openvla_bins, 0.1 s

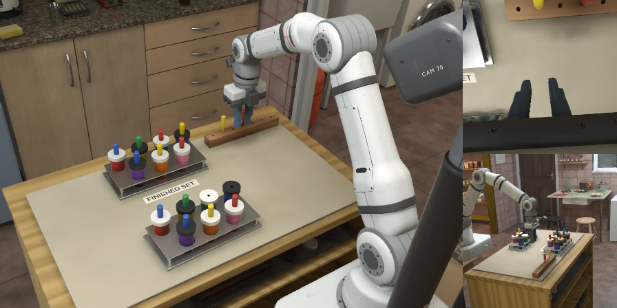R 31 -91 1395, -6 79 61, 83 -30 46, 23. Base. Camera 1815, 5 -79 -61

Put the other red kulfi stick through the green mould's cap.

129 118 144 128 128 128 52 128 128 128
